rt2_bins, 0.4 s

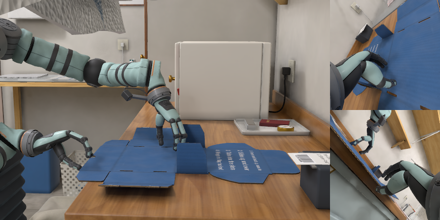R 388 -57 14, 75 -21 -62, 64 -1 77, 28, tips 13 19 105, 18 60 105, 3 59 105. L 584 65 24, 0 0 -100, -70 71 0, 48, tips 13 -9 104, 18 -69 105, 4 -70 105. Base. Camera 645 -1000 298, -7 98 -17, 100 7 0

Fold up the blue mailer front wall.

0 125 134 122 127 113 129 167 128 128 128 128 128 128 128 128 128 128 128 128 128 128 128 103 128 128 128 128 128 128 128 128 128 128 128 128
